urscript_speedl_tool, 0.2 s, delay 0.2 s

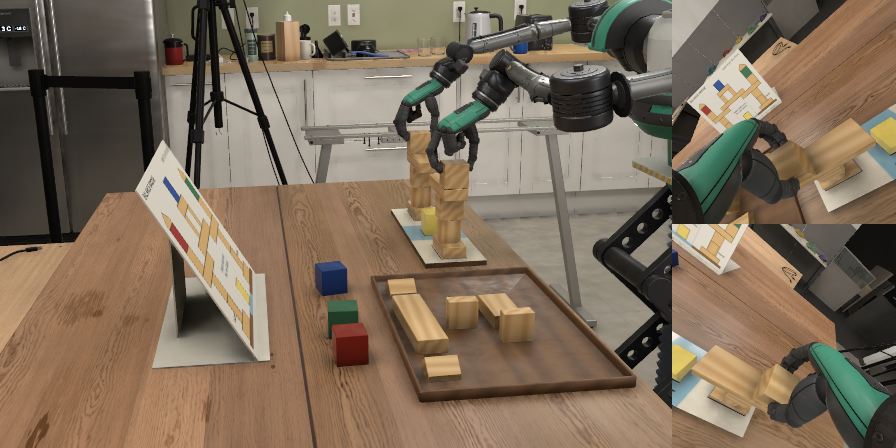R 194 371 2076, 0 100 -3, -100 0 -9, 47, tips 15 15 125, 24 77 126, 7 77 126, -10 43 56, -22 42 51. L 233 371 1709, -1 100 0, 100 1 10, 47, tips 14 -15 124, 24 -77 125, 6 -77 126, -10 -43 56, -22 -42 51. Base. Camera 580, -1 28 96, 100 2 0

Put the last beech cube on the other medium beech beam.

speedl(in_tool([0.000, 0.002, -0.009, 0.00, 0.00, 0.00]), a=5) # right
rq_move(109) # right
set_thumb([0.000, -0.015, 0.000]) # right
set_index([0.001, 0.022, 0.000]) # right
set_middle([0.000, 0.022, 0.001]) # right
set_ring([0.000, 0.000, 0.000]) # right
set_little([0.000, 0.000, 0.000]) # right
speedl(in_tool([0.001, -0.001, -0.011, 0.00, 0.00, 0.00]), a=5) # left
rq_move(111) # left
set_thumb([0.000, 0.013, 0.000]) # left
set_index([0.000, -0.013, 0.000]) # left
set_middle([0.000, -0.013, 0.000]) # left
set_ring([0.000, 0.000, 0.000]) # left
set_little([0.000, 0.000, 0.000]) # left
set_base([0.000, 0.000, 0.00])
